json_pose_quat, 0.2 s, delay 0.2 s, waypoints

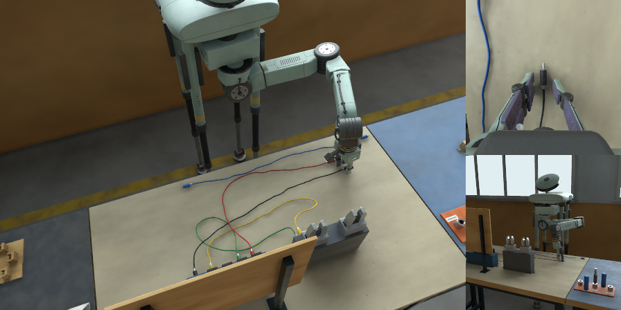R 640 270 24, -1 18 -98, 100 2 -1, 34. Base. Camera 1176 -351 1099, -57 19 -80, 37 93 -4
{"arm": {"position": [0.640, 0.270, 0.024], "rotation": [0.068, -0.699, -0.710, -0.061], "gripper": 0.034}, "base": [0.000, 0.000, 0.000]}

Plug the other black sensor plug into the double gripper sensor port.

{"arm": {"position": [0.640, 0.270, 0.020], "rotation": [0.063, -0.696, -0.712, -0.064], "gripper": 0.000}}
